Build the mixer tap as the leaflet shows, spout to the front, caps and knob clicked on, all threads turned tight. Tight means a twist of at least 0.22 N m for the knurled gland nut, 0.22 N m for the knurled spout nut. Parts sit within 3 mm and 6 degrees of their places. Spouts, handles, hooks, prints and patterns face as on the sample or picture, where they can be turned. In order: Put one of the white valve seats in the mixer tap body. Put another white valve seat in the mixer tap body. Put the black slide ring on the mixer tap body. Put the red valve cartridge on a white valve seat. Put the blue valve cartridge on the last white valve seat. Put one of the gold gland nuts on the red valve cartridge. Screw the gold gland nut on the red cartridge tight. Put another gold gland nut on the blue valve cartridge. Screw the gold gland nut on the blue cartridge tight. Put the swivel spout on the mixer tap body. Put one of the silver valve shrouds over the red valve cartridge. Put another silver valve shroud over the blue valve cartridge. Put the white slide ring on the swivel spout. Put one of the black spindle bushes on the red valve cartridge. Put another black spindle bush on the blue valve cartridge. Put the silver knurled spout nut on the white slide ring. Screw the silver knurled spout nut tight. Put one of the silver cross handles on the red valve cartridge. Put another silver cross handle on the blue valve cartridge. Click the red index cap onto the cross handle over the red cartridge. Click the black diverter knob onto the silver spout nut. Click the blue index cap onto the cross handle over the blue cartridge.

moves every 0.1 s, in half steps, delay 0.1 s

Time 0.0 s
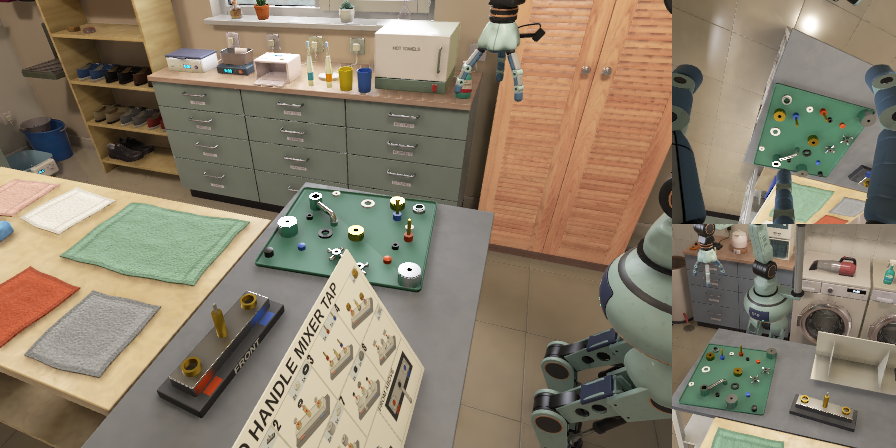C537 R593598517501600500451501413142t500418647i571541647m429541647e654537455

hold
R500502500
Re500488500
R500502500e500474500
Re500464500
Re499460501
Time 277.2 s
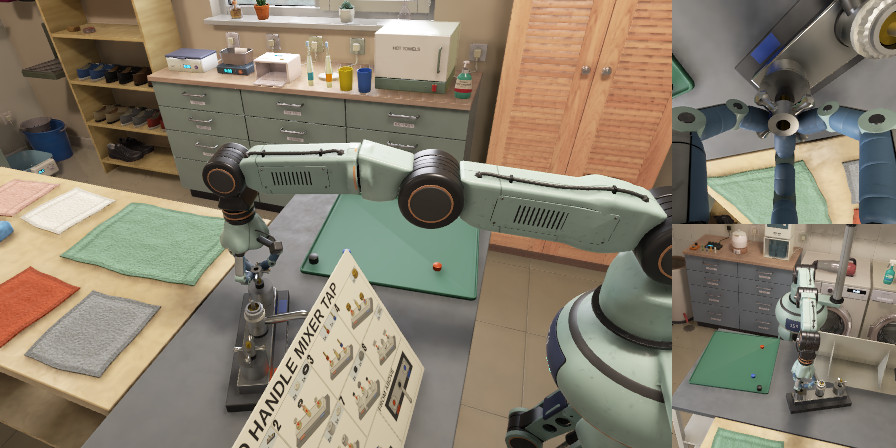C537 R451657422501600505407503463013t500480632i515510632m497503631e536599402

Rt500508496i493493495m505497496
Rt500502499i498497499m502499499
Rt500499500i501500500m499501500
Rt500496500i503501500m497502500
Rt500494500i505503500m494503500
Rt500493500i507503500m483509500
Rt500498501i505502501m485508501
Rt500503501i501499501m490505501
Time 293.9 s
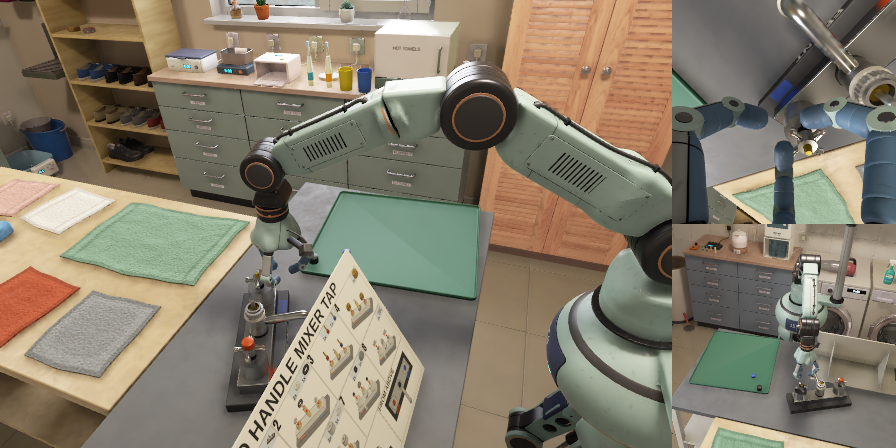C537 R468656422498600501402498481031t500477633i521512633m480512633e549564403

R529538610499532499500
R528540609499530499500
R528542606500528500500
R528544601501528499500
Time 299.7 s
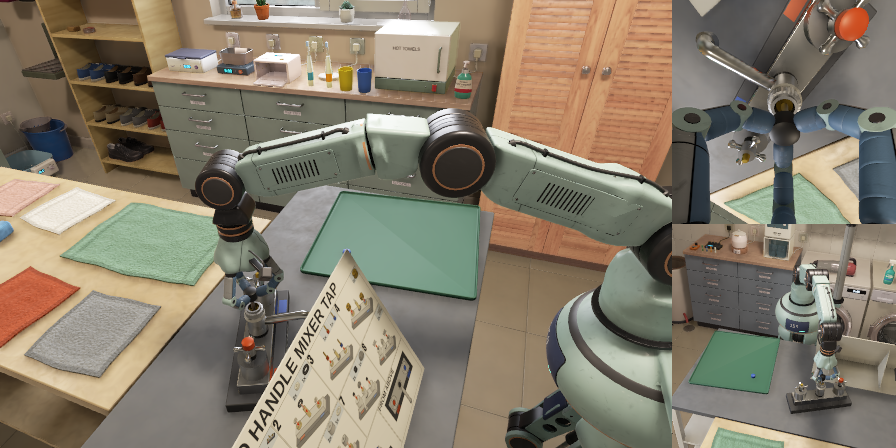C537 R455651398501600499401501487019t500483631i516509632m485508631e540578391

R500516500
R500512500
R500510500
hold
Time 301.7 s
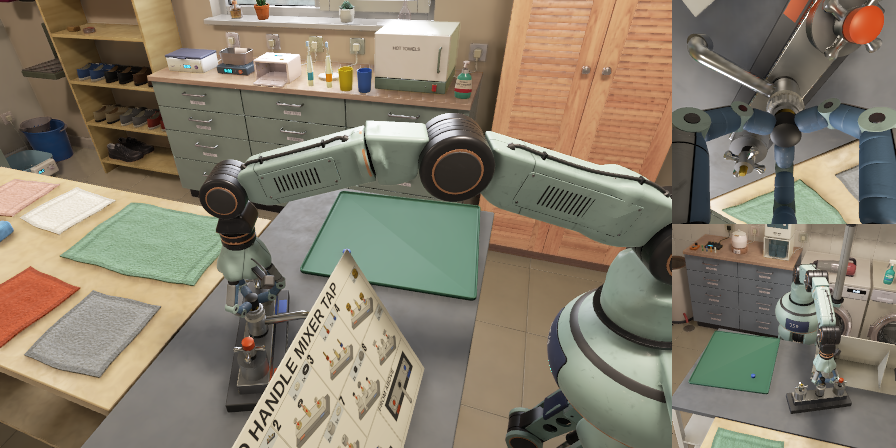C537 R455655398501600499401501487019t500484630i517509631m485509631e539580391

R499498501
R499498501
hold
R500498500
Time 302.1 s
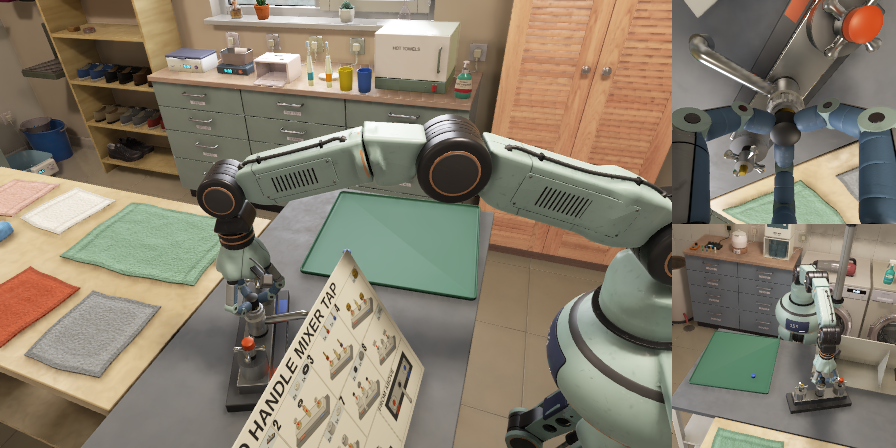C537 R455655398502600499401502487019t500484631i517509631m486509631e539580391

hold
Rt500520484i473485474m526485474
Rt500507495i489494493m511494493
Rt500499500i500500501m500500501
Rt500497500i502501500m498501500
Rt500496500i504503500m496502500
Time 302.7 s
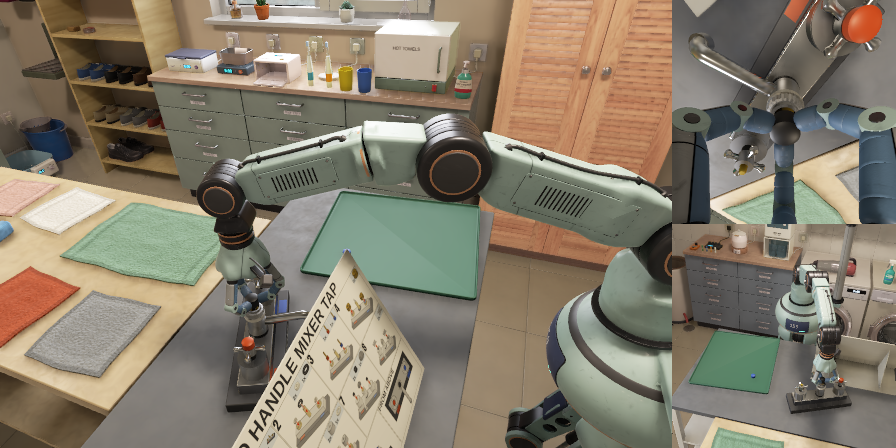C537 R455654398502600499401502487021t500482632i518509632m485509632e539579391

Rt500497499
hold
Rt500498500i499500500
R500498500t500499501i499500500m499501500
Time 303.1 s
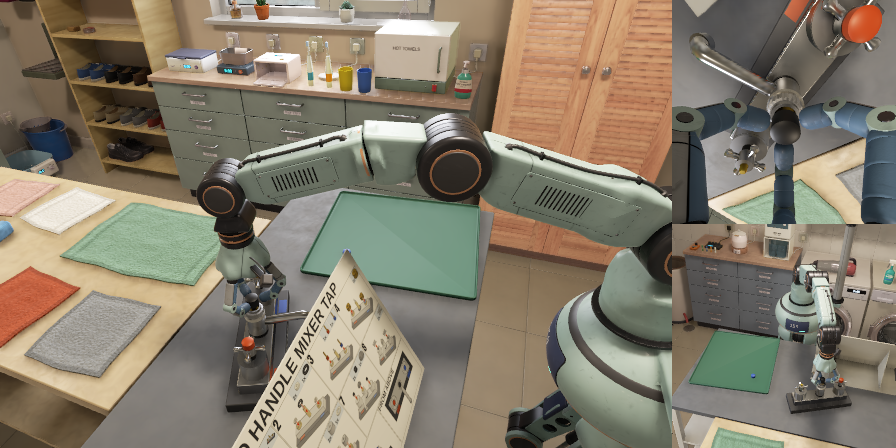C537 R455654398502600499401502487028t500479631i521511632m482511632e539579391

R500480500
R501462501
R511460515500502500500
R522470536500506500500m499500501
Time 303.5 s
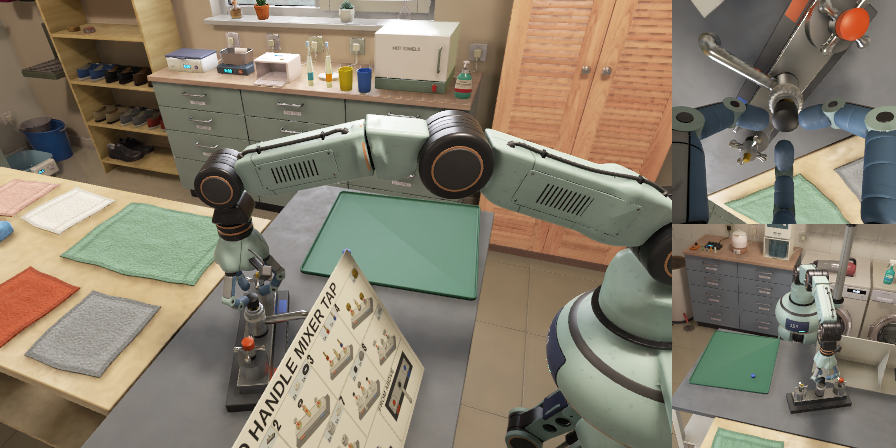C537 R456648399502600499401502488029t500478632i520511632m481511632e541576392

R540490566500510500500
R555508591500514500500
R563520603500516500500
R568528607501518501500
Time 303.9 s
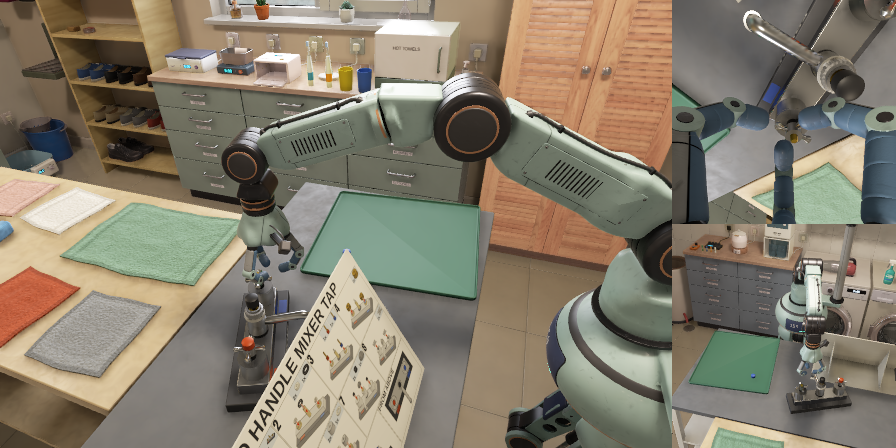C537 R467649417501600498400501497029t500478632i520511632m480511633e548564401

R566532606503518500500
R566534606503520500500
R566538606500520500500
R566542603500520500500
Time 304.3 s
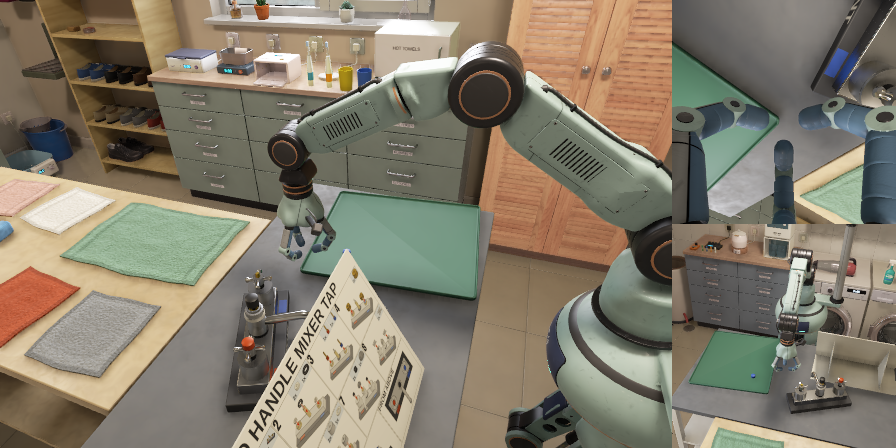C537 R480655437501600499401501510029t500478632i520511632m480511633e554559409

R564546602503520500500
R560548598503520500500
R555552588503518500500
R548556576500518500500
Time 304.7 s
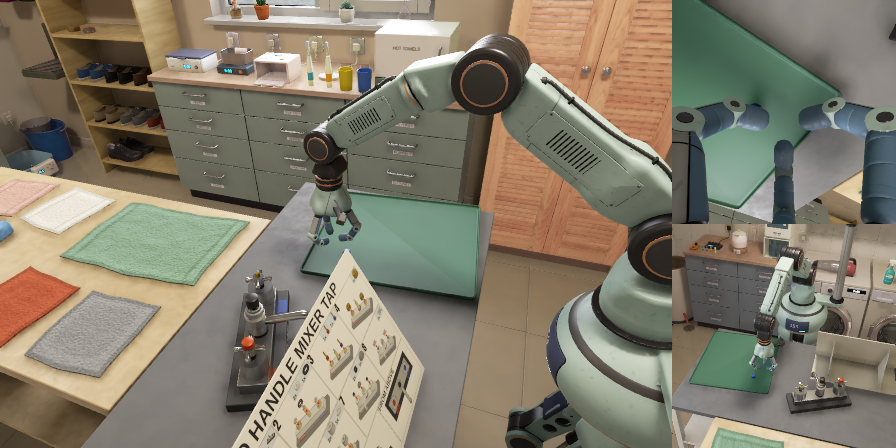C537 R494666459500600500403500525029t500478632i520511632m480511633e559559420

R531546549500516500500
R517536526503512500500
R505518510503506500500
hold
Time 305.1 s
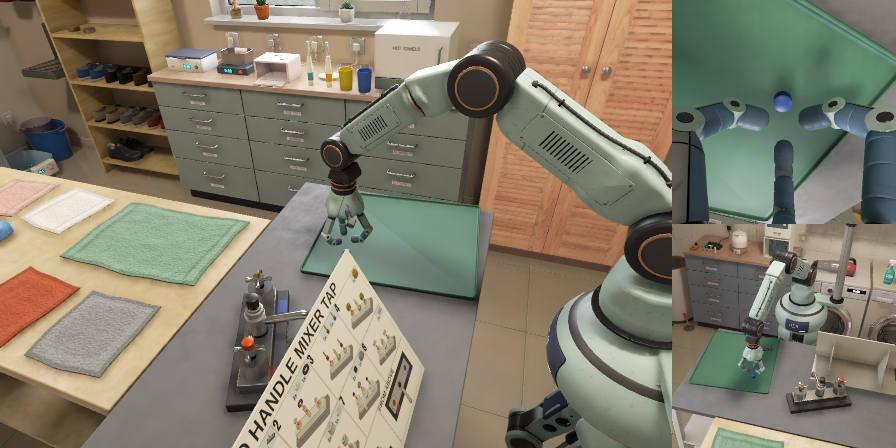C537 R500675468500600500406500535029t500478632i520511632m480511633e559564427

hold
R501500499
hold
R500502500m501500499
R500514500t500503499i497498499m504498498
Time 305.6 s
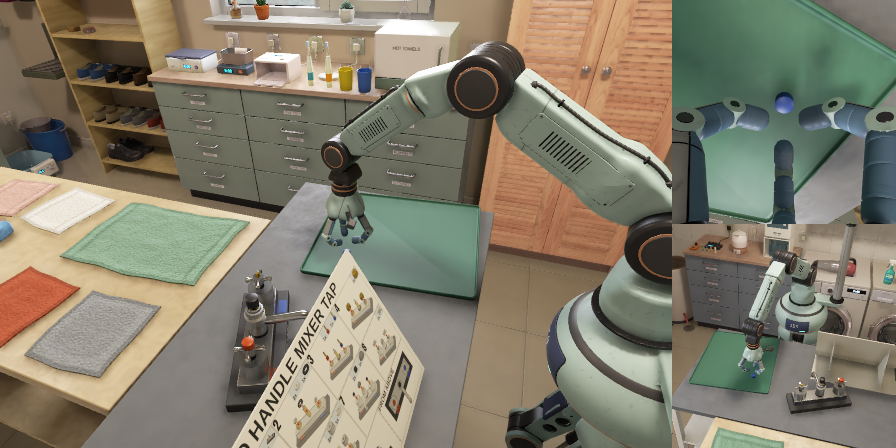C537 R501675468500600500406500535029t500478632i520511632m480511633e559564427

R500528500t500500501i500501500m501500499
R499540499t500503499i496498498m505497498
R500544497t500499500i500500501m500500501
R501534499t500500501i500500501m499500501
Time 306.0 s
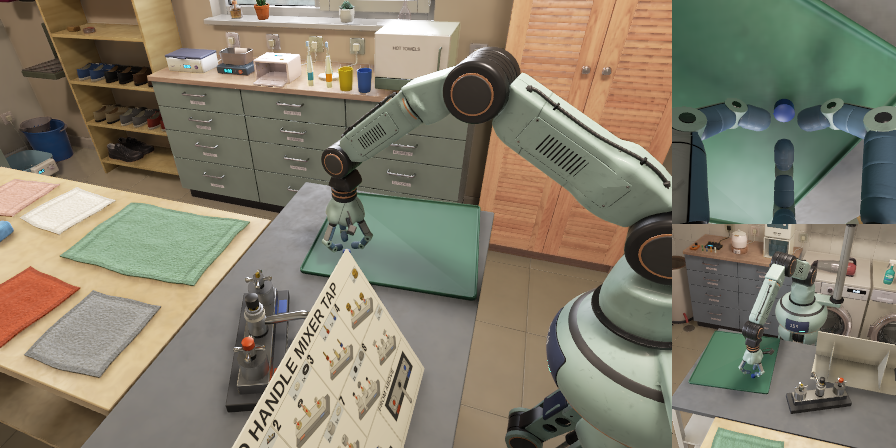C537 R501682468500600500406500535024t500479632i518510631m483510631e557568429

R500522500t500499501
hold
hold
hold
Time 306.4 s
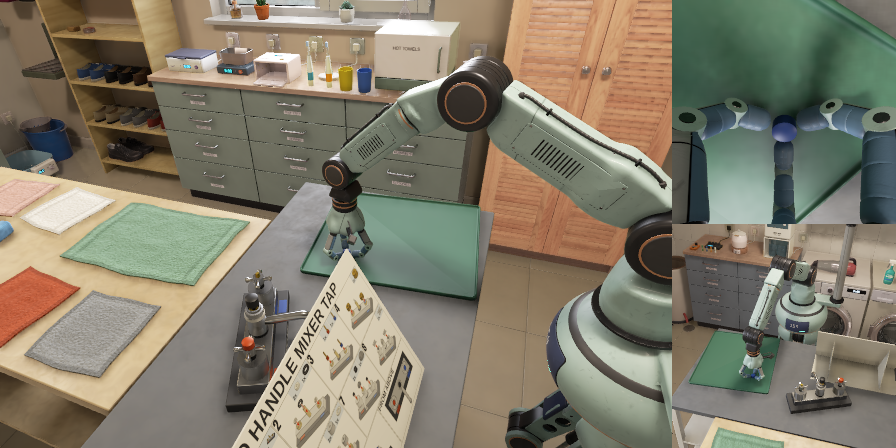C537 R501686468500600500406500535026t500479633i518510632m482510632e556570429

hold
Rt500505500i496498500m504498500
hold
Rt500505500i496498500m504498500
Rt500504500i496498500m504498500
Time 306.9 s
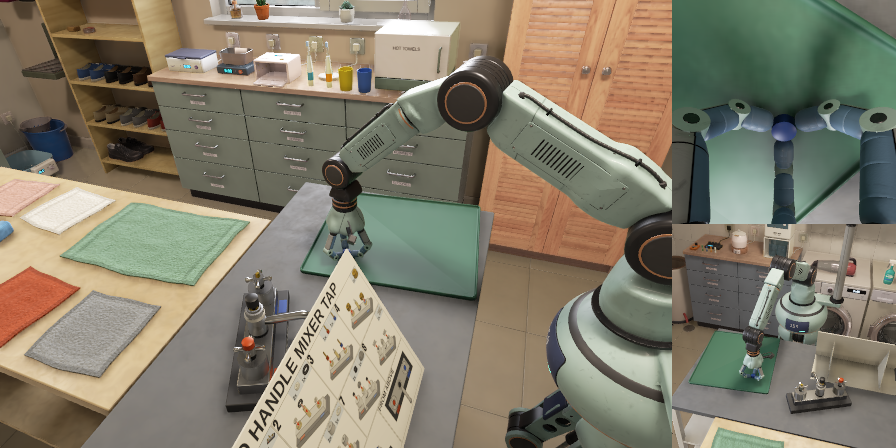C537 R501686468500600500406500535020t500482633i516509632m484509633e557570429

Rt500501498i497498498m503499498
Rt500504497i493496495m507496495
R500502500t500507494i489493491m511493491
Rt500508495i488493492m512493492
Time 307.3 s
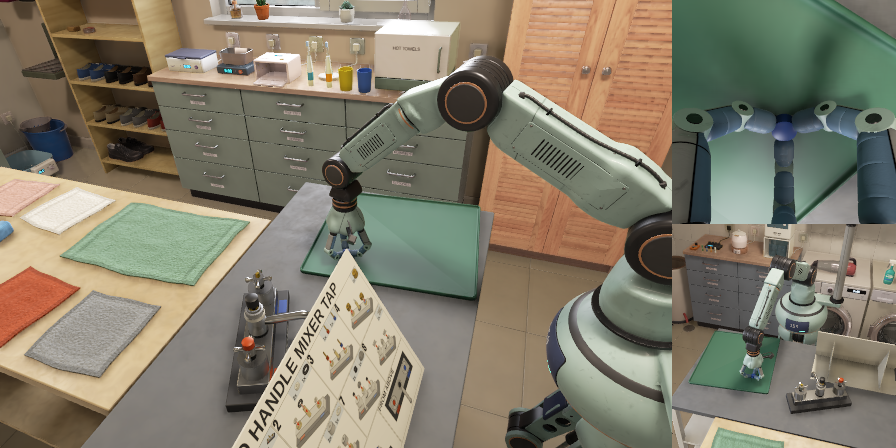C537 R501686468500600500406500535017t500484632i514508632m486508632e557570429

R500498500
R496482496i489494493m511495493
R488462486500498500500m510495493
R470448467500494500500
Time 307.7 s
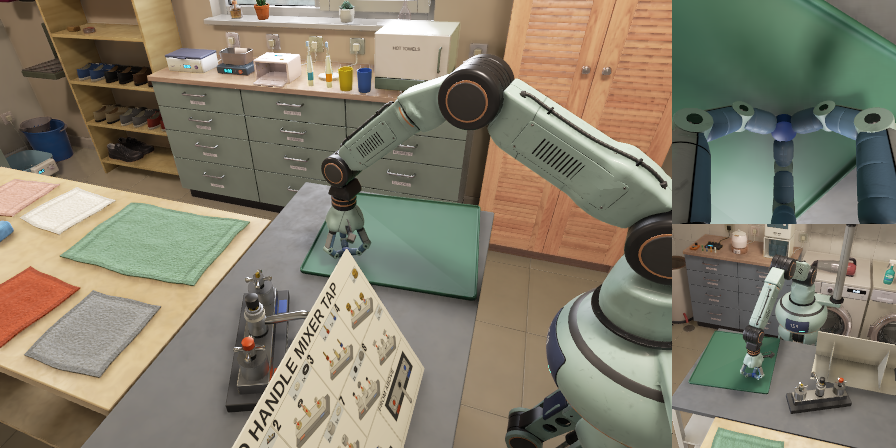C537 R499682467500600500406500534015t500484632i514507632m487507631e557568428

R452442449500492500500
R439440436500488500500
R436444434500486500500
R434446432500486500500
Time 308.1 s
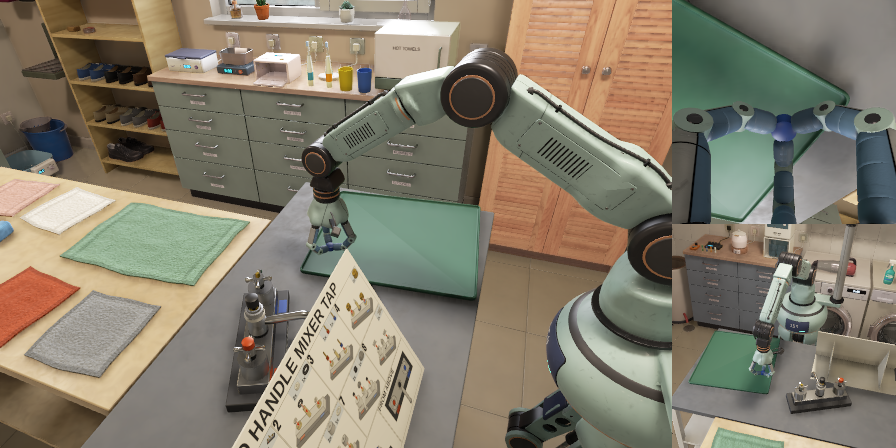C537 R487669454500600501404500527015t500484632i514508632m487507631e554565419

R434450430499486499500
R433452428497484500500
R434454430499484501500
R434454430500484500500
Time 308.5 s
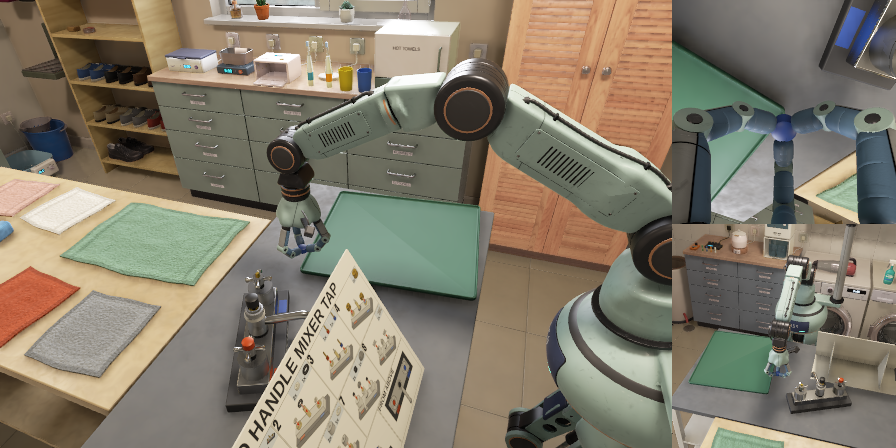C537 R472658439500600500401500515015t500484632i514508632m487507631e549568411

R434456430500484500500
R434462432499486501500
R440470438499488501500
R455484454500488500500
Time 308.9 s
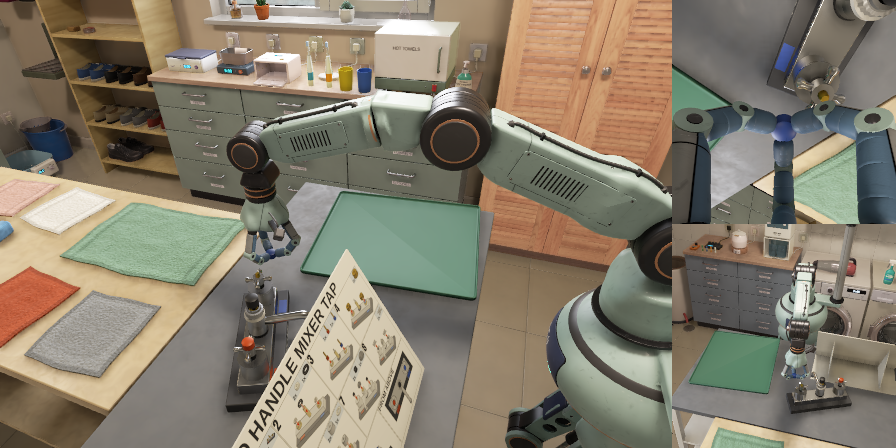C537 R458649424500600500400500505015t500484632i514508632m487507631e542578404

R470494467500490500500
R485500484500494500500
hold
hold
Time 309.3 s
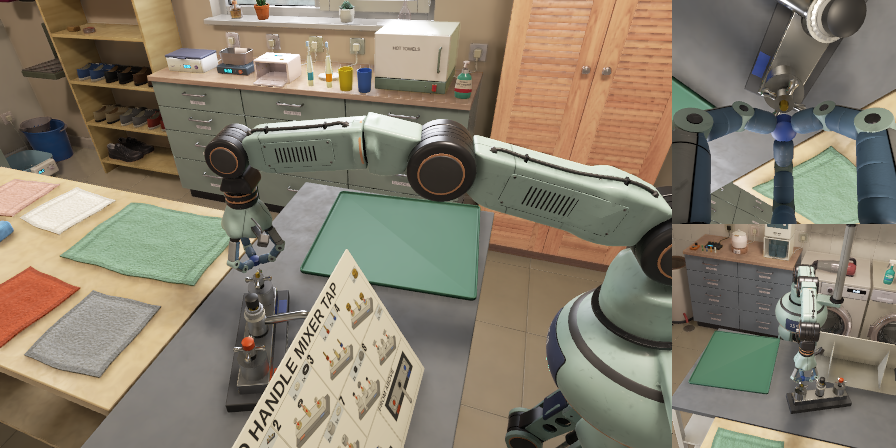C537 R454649420501600500400501500015t500484632i514508632m487507631e539586402

hold
hold
hold
R499512501497500500500
R499524501496500499500
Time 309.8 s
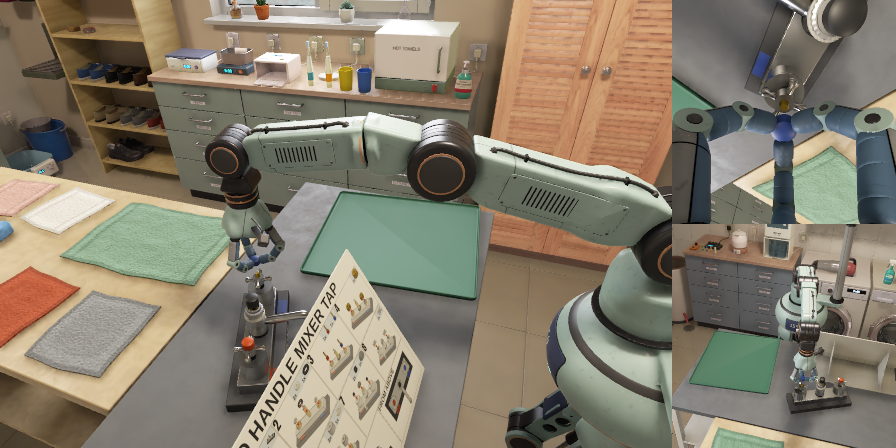C537 R454649420500600500400500500015t500484632i514508632m487507631e538587402

R499528501496500496500
R500526500496500496500
R500524500
R500518500
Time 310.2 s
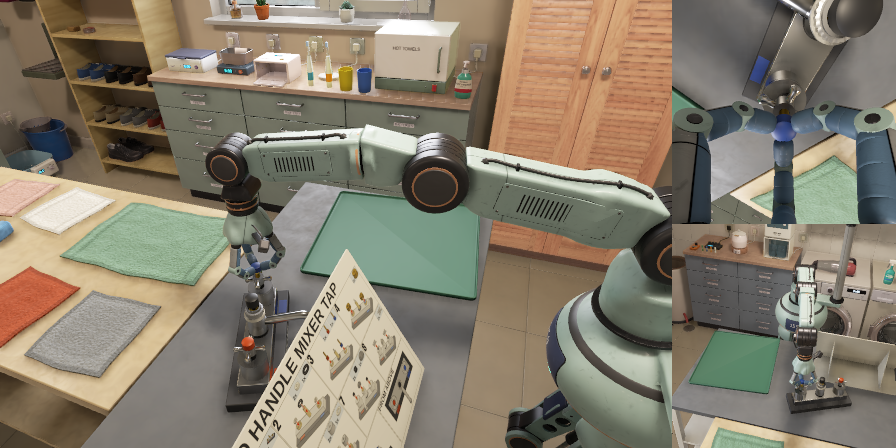C537 R454655420503600497400503500015t500484632i514508632m487507631e537594403

R500514500
R500510500
hold
Ri489494491m510495494
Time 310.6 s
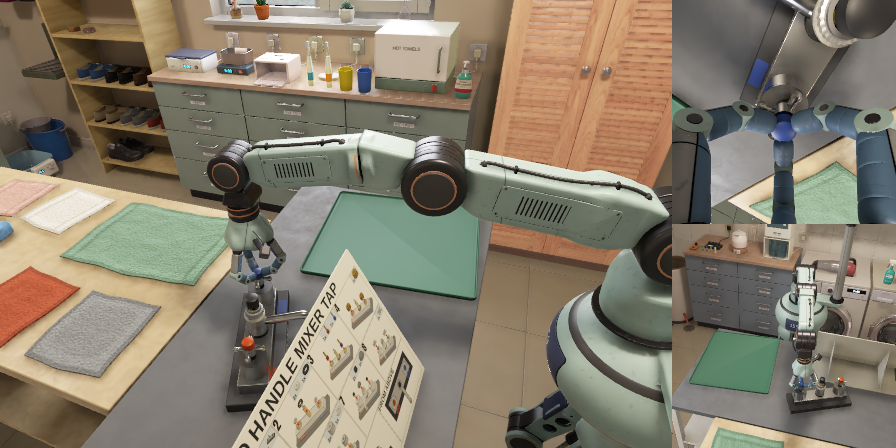C537 R454658420503600497400503500015t500484632i514508632m487507631e537594403

hold
hold
R500502500t500514490i480489483m518490486
Rt500523481i472484468m528484471
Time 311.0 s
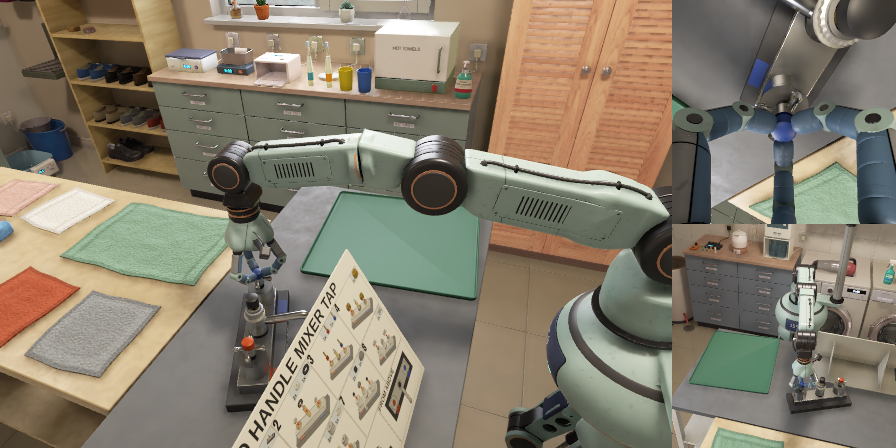C537 R454658420503600497400503500015t500484632i514508631m487507631e537593403

R500508500t500525477i469482462m530483465
R500514500
R500520500t500525478
R499526501
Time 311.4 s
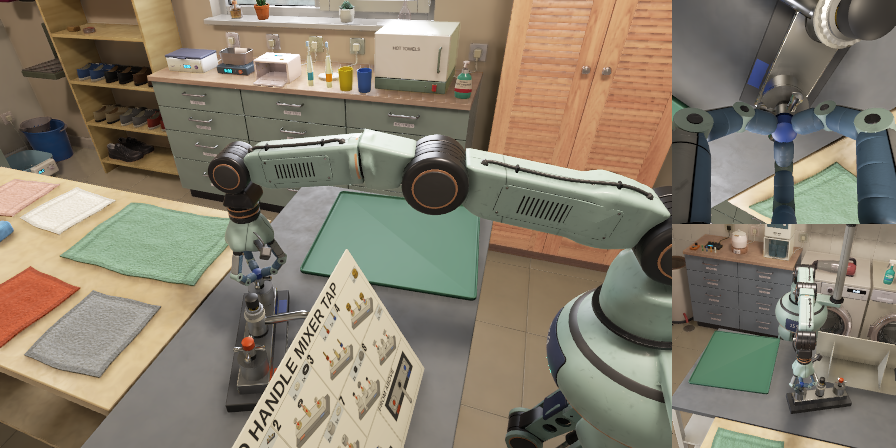C537 R454658420502600497400502500015t500485631i514508631m486508631e537593403

R497530500i469482463m531482464
R499532501
R499534501
hold
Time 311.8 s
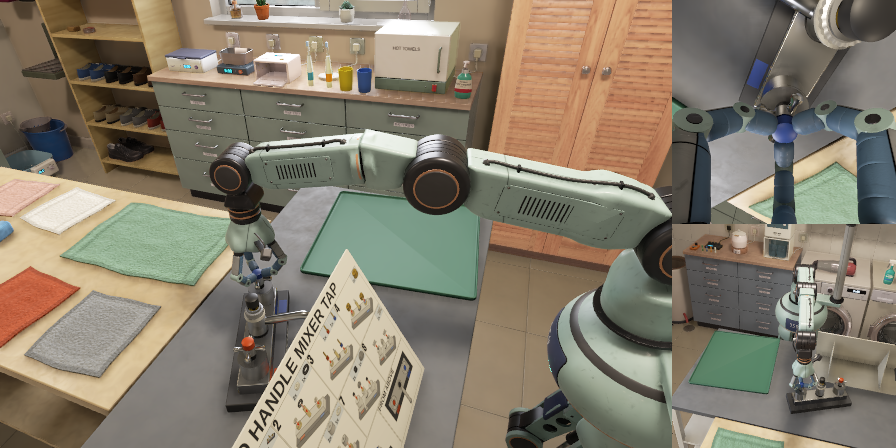C537 R454658420501600497400501500016t500485630i514508631m486508630e537593403

hold
R497522500
R499510501
R499504501
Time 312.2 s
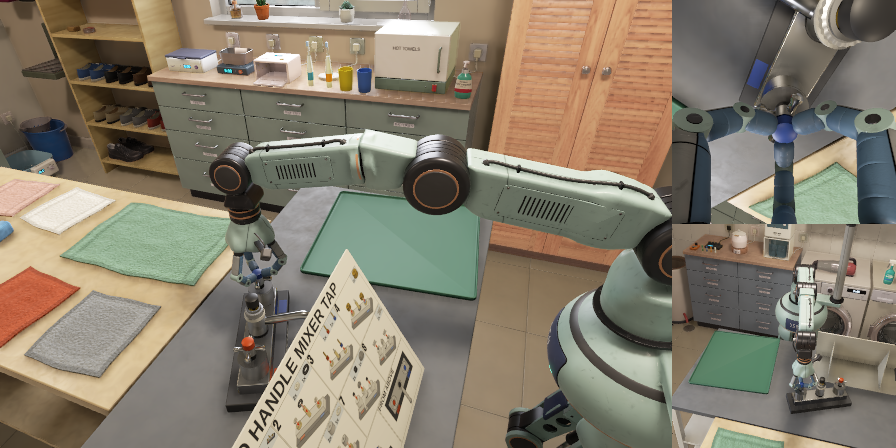C537 R454658420502600497400502500015t500485631i514508631m486508631e537593403

R499498501
R499498501
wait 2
R499498501t500514490i480489484m519489484
Rt500500499i499500500m501500500
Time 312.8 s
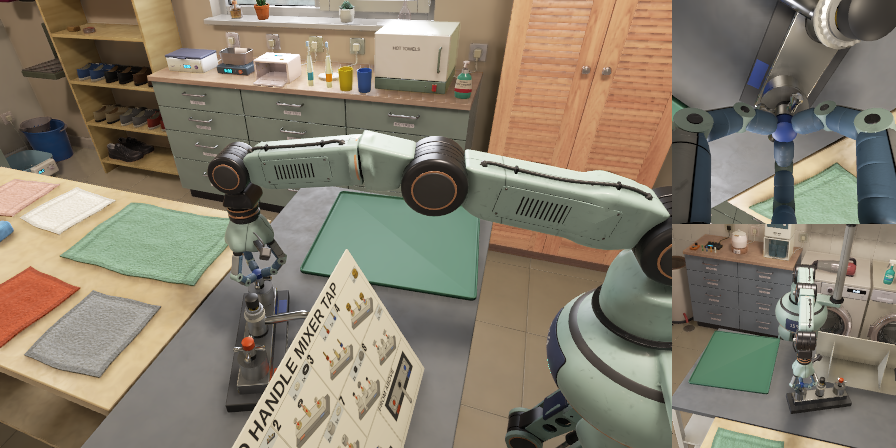C537 R454658420503600497400503500015t500485631i514508631m487508631e537594403

Rt500498500i501501500m499501500
Rt500496500i503502500m497502500
R500500500t500490500i508505500m491505500
Rt500480504i521513509m479512509
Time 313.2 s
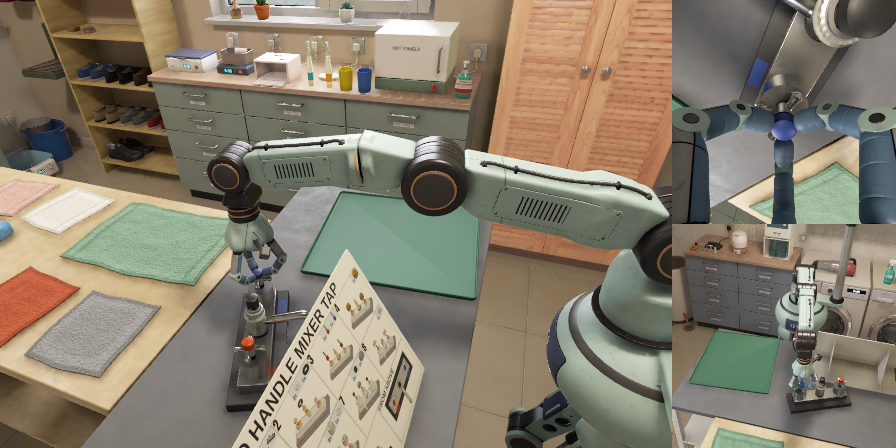C537 R454658420502600497400502500021t500481632i516509632m485509631e537594403

Rt500479512i522513515m479513515
Rt500483513i516509512m484509513
Ri506503506
Rt500497504
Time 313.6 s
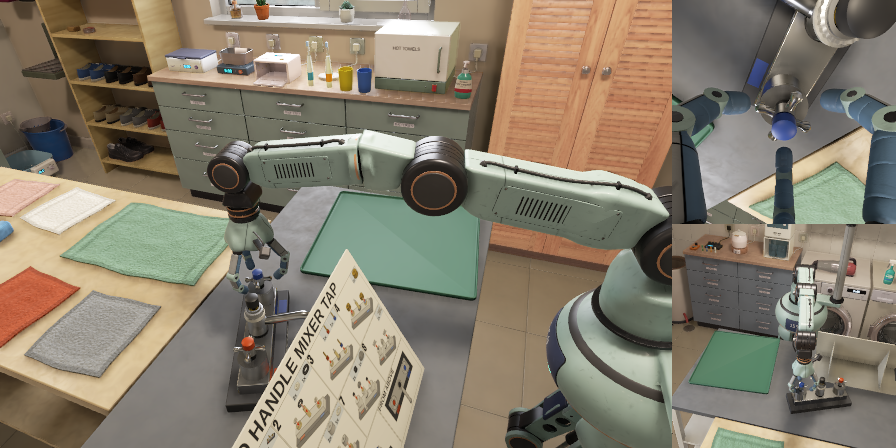C537 R454658420503600497400503500071t500458644i538522646m463522646e537594403

hold
hold
Rt500499500
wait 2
R500500500
R500488500
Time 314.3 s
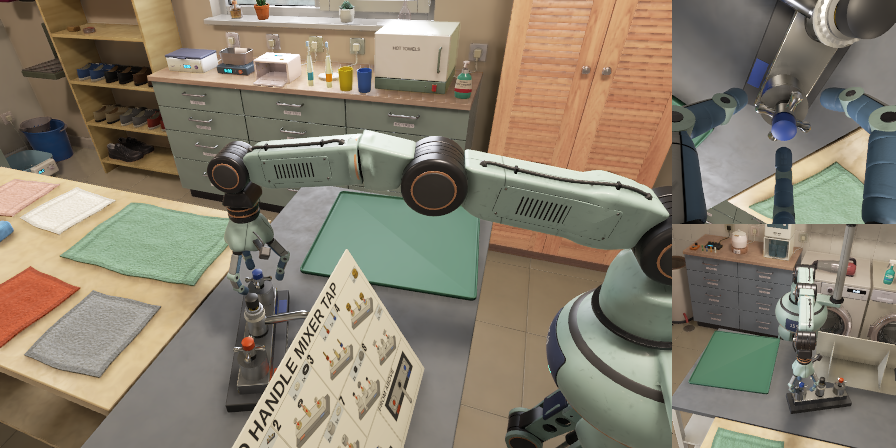C537 R454658420503600497400503500072t500456647i538522647m462522647e537594403

R503470500
R514464505
R536472514500502500500
R553478519500504500500
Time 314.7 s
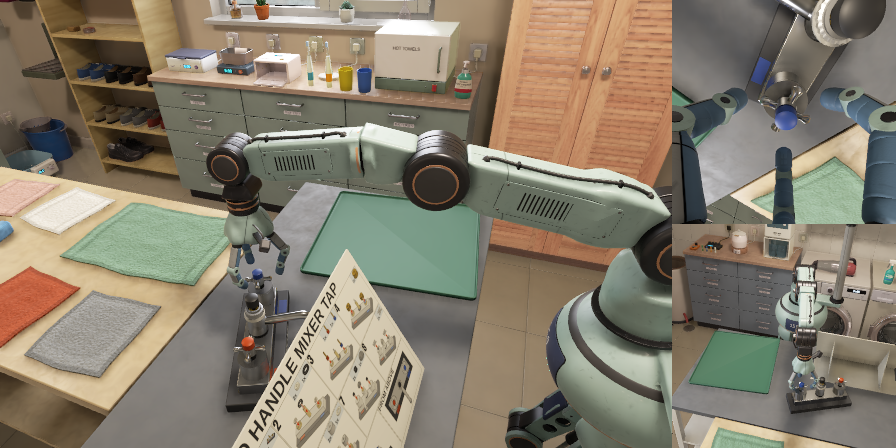C537 R456652421503600497400503500072t500456647i538522647m462522647e540582404

R573488526500504500500
R599498536500504500500
R618504540500506500500
R625510541501506499500
